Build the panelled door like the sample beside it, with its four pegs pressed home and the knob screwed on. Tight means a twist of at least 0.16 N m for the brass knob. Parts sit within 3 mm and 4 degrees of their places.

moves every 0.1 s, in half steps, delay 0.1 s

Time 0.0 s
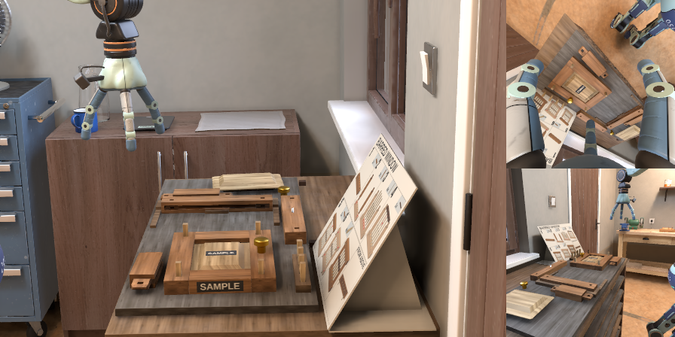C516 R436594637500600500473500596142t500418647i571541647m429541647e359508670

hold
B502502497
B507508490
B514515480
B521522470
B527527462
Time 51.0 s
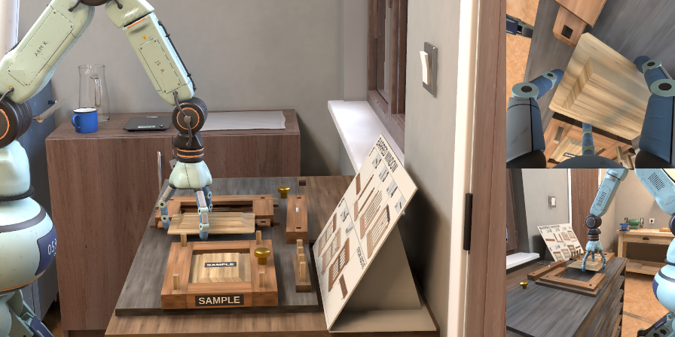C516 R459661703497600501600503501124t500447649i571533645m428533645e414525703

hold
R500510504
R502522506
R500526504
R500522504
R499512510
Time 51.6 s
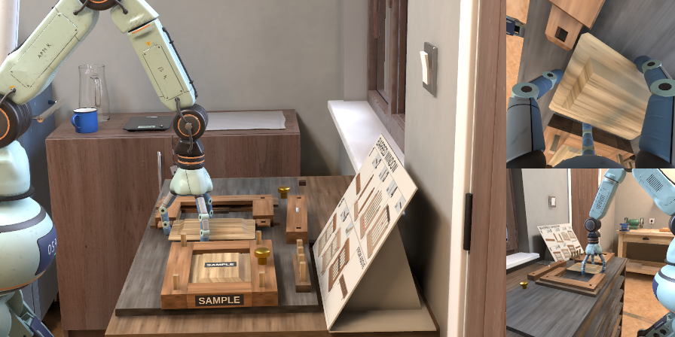C516 R459666704497600501600503501124t500447649i571533645m428533645e418528704

R501502516
R498498520
R500498522
R501500521
R500500519
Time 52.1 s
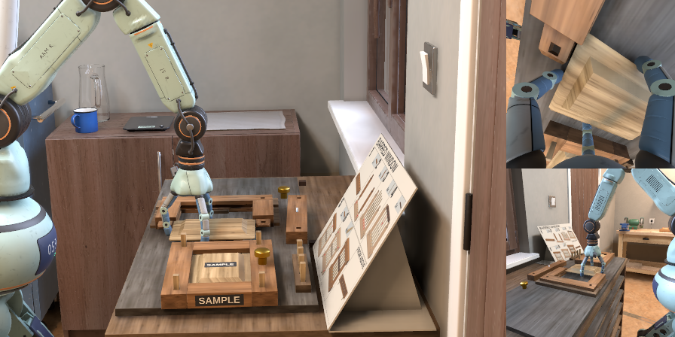C516 R459667709497600500600503500124t500448649i571533645m428533645e418529706

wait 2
R500498500
hold
Rt500496502i467496506m535496506
Rt500493501i513508494m485510492
Rt500493500i518511490m481512489
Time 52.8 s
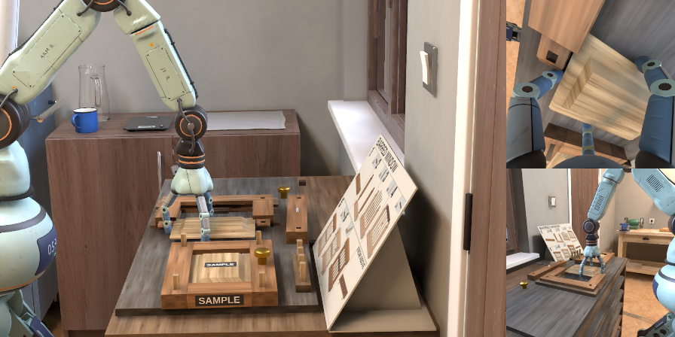C516 R459667710497600500600503501130t500444650i573535645m426534645e418529707

Rt500491499i519512488m481511488
R500502500t500489499i511508493m490507493
Rt500486498i499504501m503503502
Rt500483496i493501505m508501505
Rt500481494i492500505m508500505
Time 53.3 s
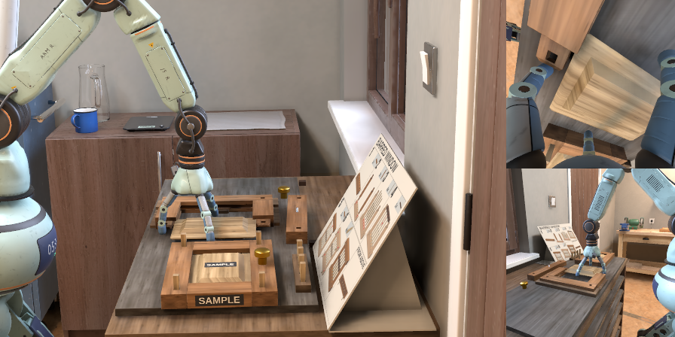C516 R459667710497600501600503501142t500425648i587547638m413547637e418529707

Rt500485494m505500503
Rt500491497i497500502m503500502
Rt500496498
hold
hold
R500494500507500500500
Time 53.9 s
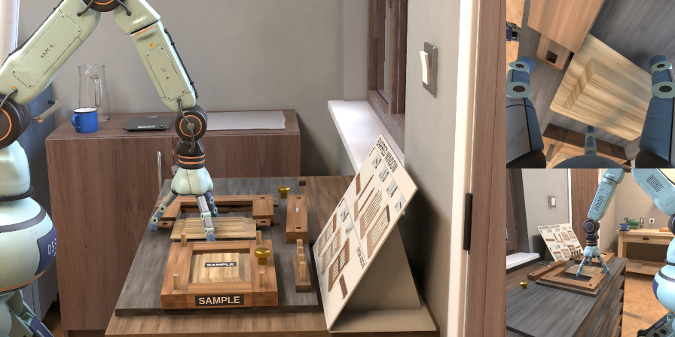C516 R459667710497600501600503501142t500409642i582547641m419546641e418529707

R501488497515500502500
R502484496521500503500
R503482498523500502500
R503482501523500502500
R502484503521500503500
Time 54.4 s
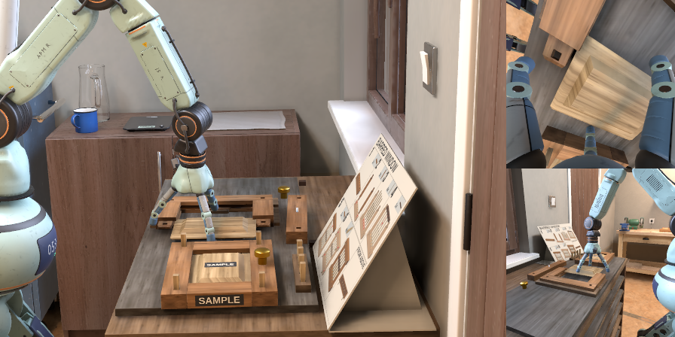C516 R460663710495599516600505501142t500409642i582547641m419546641e417528703

R501488513518500503500
R501492528
R501496539504500500500m502501501
R501498547503500501500m504501502
R501500554m506500503
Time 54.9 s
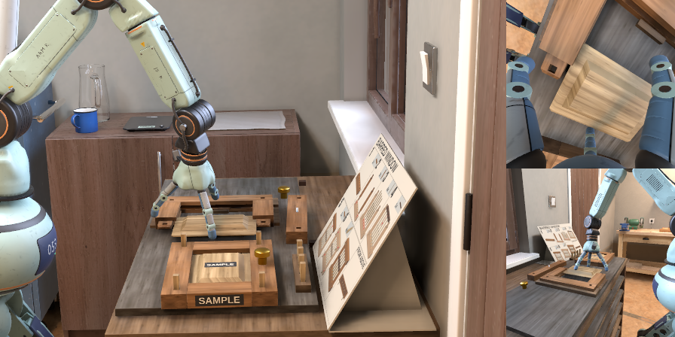C516 R460660719494596527600506501142t500409642i582547641m417547640e417527703

R500500557m509499504
R500500557m510498504
R500500557m509497504
R501502547m504497502
R500500538m498498500
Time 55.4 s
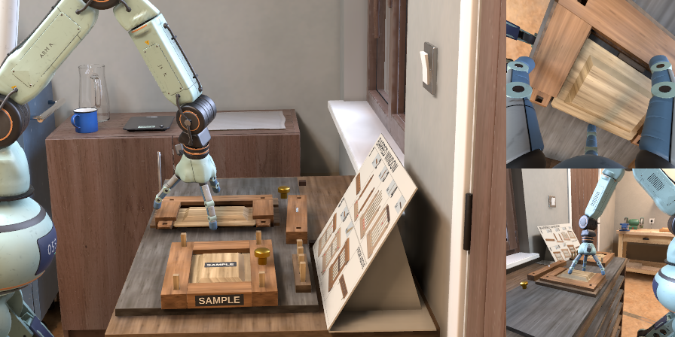C516 R460661733493596527600506501142t500409642i582547641m424546643e417528710

R500500531m493500497
R501498523m491501496
R499494510m493503496
R501488497m497504498
R501486490m502502501
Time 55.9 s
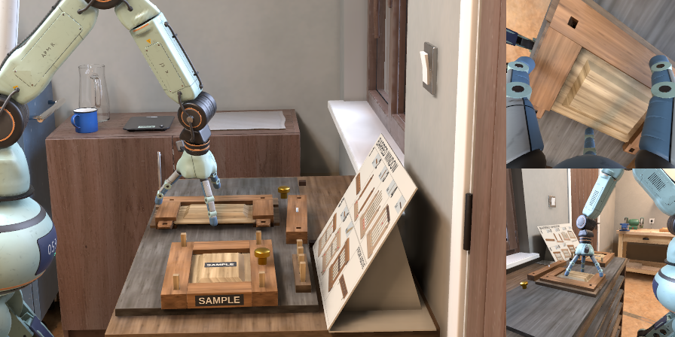C516 R460659738493596527600506502142t500409642i582547641m413548638e416527712

R501488490m505500503
R498494494m505498503
R499498498
hold
hold
R500478500t500519505i479488506m521488506
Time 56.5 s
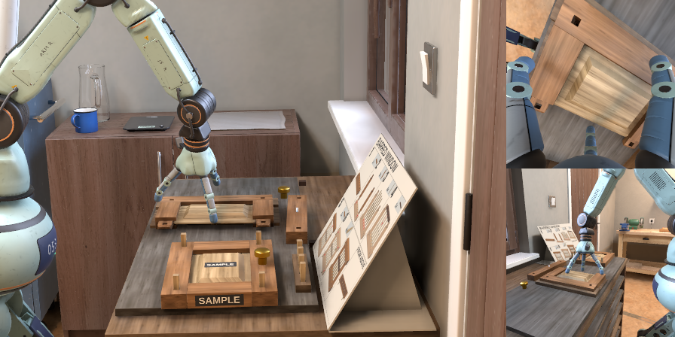C516 R460658736493596527600506502142t500409642i582547641m419547641e415526711

R504456500498502501500t500521505
R526446496495514503500i484491503
R554450492492528505500t500507500i489494500m511494500
R586470486486544509500t500504500i490494500m510494500
R610492483482558509500i490494500m510494500
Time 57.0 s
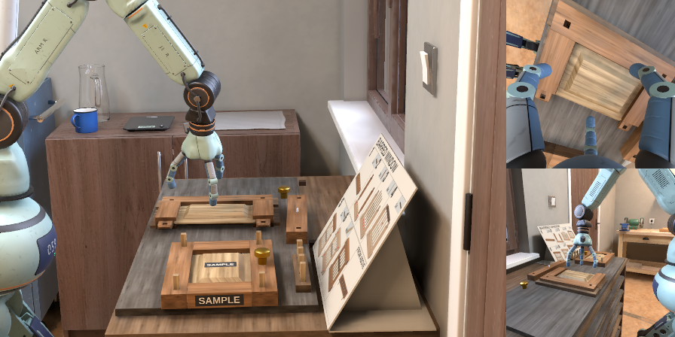C516 R465647735494597525599508491122t500430647i560534647m440534647e411523710

R621500482481564507500t500503500i490494500m510494500
R623500481480568506500t500506500i496498500m504498500
R620502481481566503500t500509500i496498500m504498500
R623504481481566500500t500511500i497499500m503499500
R614508482485562498500t500501500i495497500m505497500
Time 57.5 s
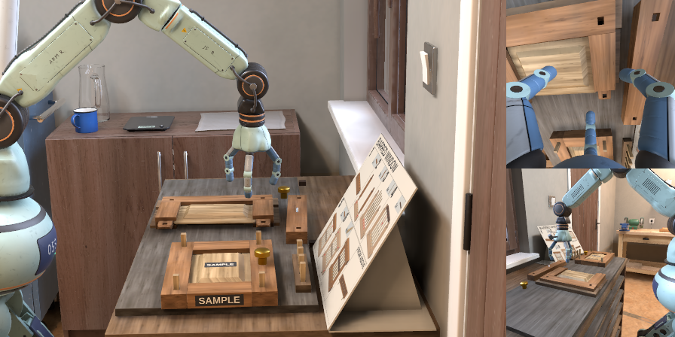C516 R497646730497599510577509436099t500438647i548528647m452528647e426537713

R599516485486554497500t500512500i480488497m520488497
R560528490491534496500t500503500i500499500m500499500
R524534497496514498500t500503499i505503500m495503500
R504524500t500499500
R502512499
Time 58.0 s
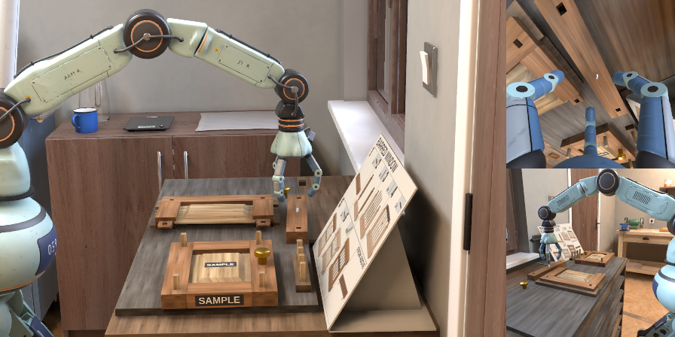C516 R517651727500600500546500411082t500448647i541523646m459523647e438555715

R500506500
hold
hold
hold
hold
R502514499500502500500
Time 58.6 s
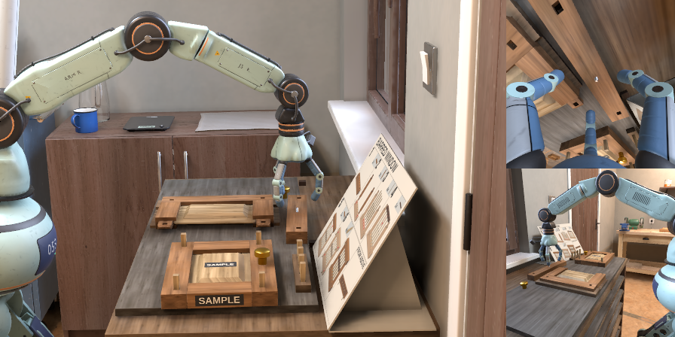C516 R517653727500600500546500411089t500448647i545526646m455526646e438556715

R502528499
R500536500
R500536500
R500534500
R500528500
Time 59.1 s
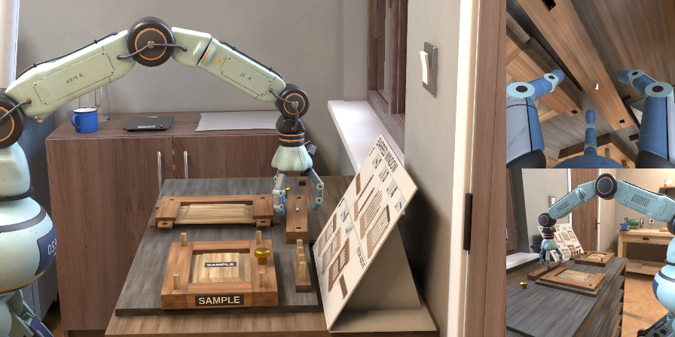C516 R518661727500600500546500411089t500448647i545526646m455526646e440561715

R500516500
hold
hold
Rt500506500i494497500m505497500
Rt500512500i489494500m511494500
Rt500512500i489494500
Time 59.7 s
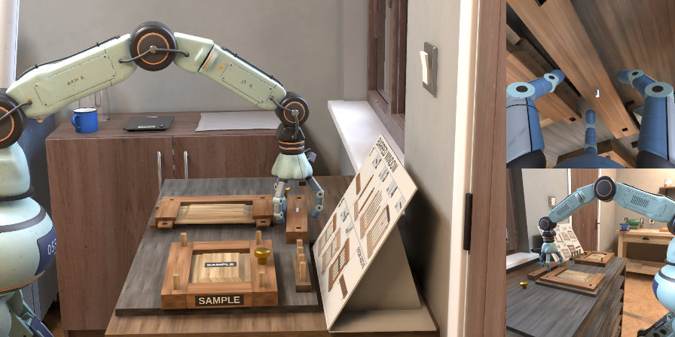C516 R518663727500600500546500411083t500451647i543525646m457525646e441562715

Rt500511500i490494500m510494500
Rt500503499i496498499m504498499
Rt500508497i489493497m511494497
Rt500514496i480488494m518490494
Rt500516495i477487492m520489493
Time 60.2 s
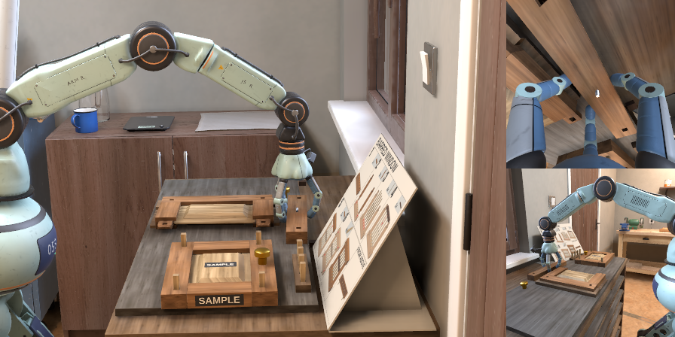C516 R518663727500600500546500411062t500461646i535521646m467518646e441562715

R500496500t500517495i474485491m519493494
R500478500t500515496i473483490m515499496
R500454500t500511497i476483492m514503497
R493428497499494498500t500507498i479484493m511506498
R483416492500484500500t500504499i483485495m508509500
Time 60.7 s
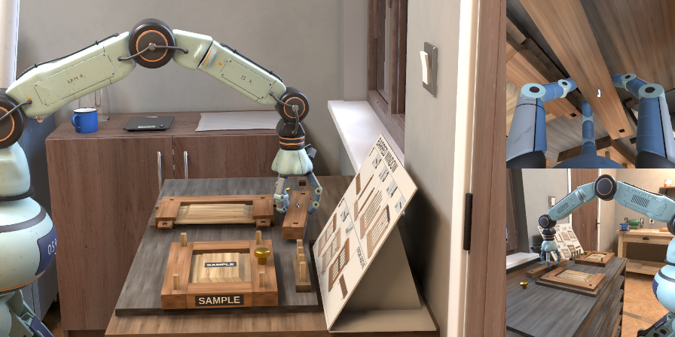C516 R518657727500600500546500411050t500470644i536522647m474509643e438556714

R456438476500456500500t500501500i485487496m505510501
R430468461500428500500t500500501i486489496m503509501
R411488452500414500500t500499501i487490497m501508501
R407496450500410500500t500499500i487492497m501507500
R404498450498406501500t500499500i488493497m500506500
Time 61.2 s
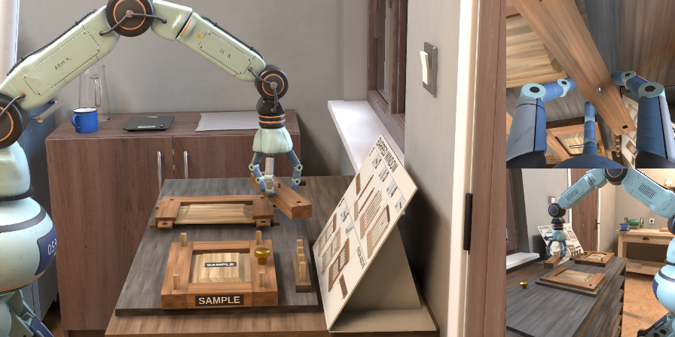C516 R501646718501600501586499450055t500468646i538520647m473514645e425536709

R407498450498406501500i488494497
R407498450499406503500t500502499i483491495m505503499
R408502452499410503500t500506498i478489493m511500497
R423522461498422501500t500507498i477488493m513499497
R441544471500440500500t501508498m514499496
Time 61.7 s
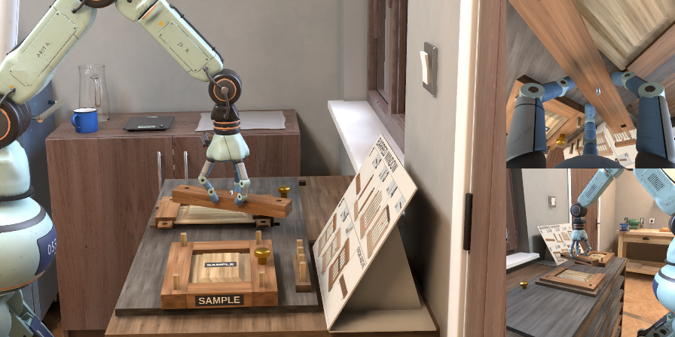C516 R477647704501600500595499532056t500467645i537520647m471515645e413524704

R470548483501468502500i478489494
R491540494t501507498i479490494m513500497
R500524500t501505498m511501497
R500512500t501504499i480491495m510502498
Rt501503499i481491495
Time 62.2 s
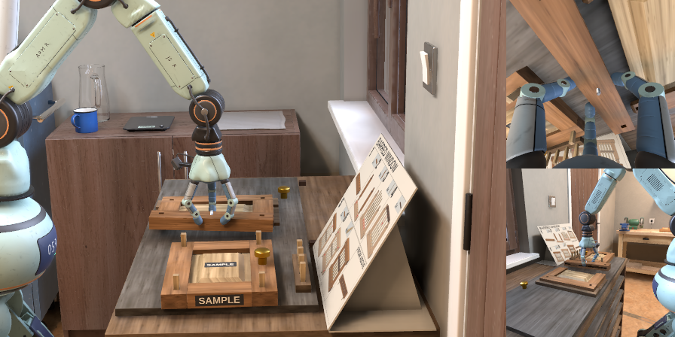C516 R471657701501600501586499551055t500468645i537520647m472515645e416527702

R500500500t501504499
Rt501504499m510503498
hold
hold
R506512501500498500500
R508524502500496500500
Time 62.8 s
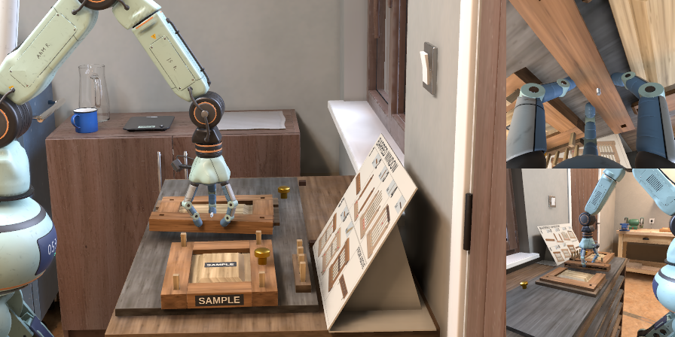C516 R472659701501600501586499551055t500468645i537521647m472515645e417528702

R507526503
R503522505
R499512510t501503499i480492495m510502498
R498504515
R500502519
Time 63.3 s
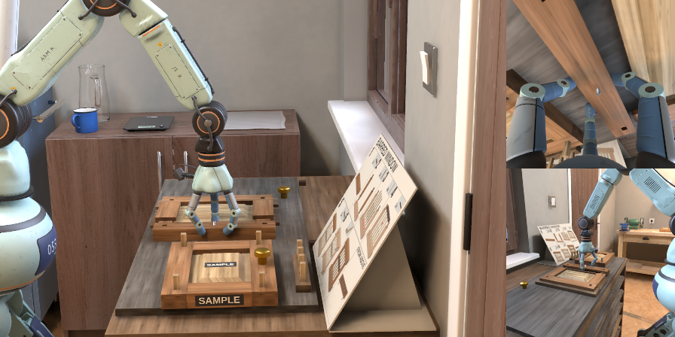C516 R472663703501600501586499552055t500468645i537521647m472515645e420531703

R500502519
R500502512m511502498
Rt501504499i479491494m512502497
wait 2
R499502503t500502500i489495498m506501499
Rt500499500i500500501m500500501
Rt500498500i502501500m498501500
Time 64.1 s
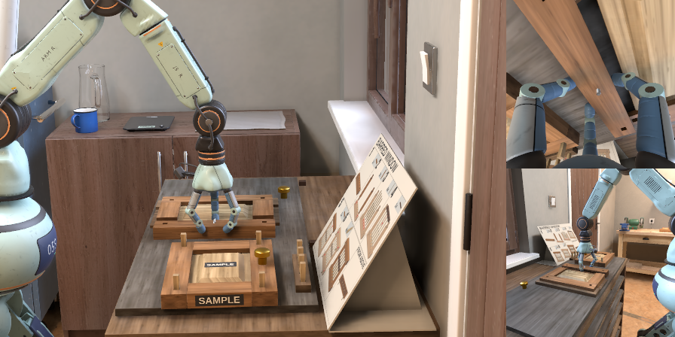C516 R472663706501600500585499552056t500468645i537522647m471514645e420531705

Rt500496500i503502500m497503500
Rt500487500i508505499m489508500
Rt500483501i508505500m486511501
Rt500488501i503502500m488510501
Rt500496501i499499500m496504501
